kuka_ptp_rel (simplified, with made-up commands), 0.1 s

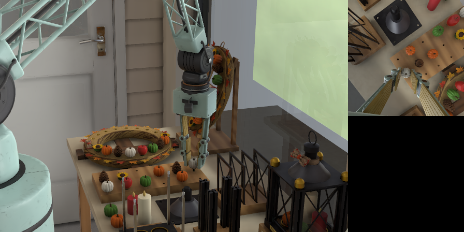R joints 54 58 98 -1 24 -10, 505 -651 71, -1 0 -100, 68 73 -1, 34. Torso joints 282. Base. Camera -1123 -54 858, 89 -29 -35, -31 -95 1

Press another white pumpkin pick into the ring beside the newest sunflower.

PTP_REL {A1 -0.43, A2 -1.13, A3 -0.63, A4 -0.08, A5 2.16, A6 -1.34}
GRIP(0.0)
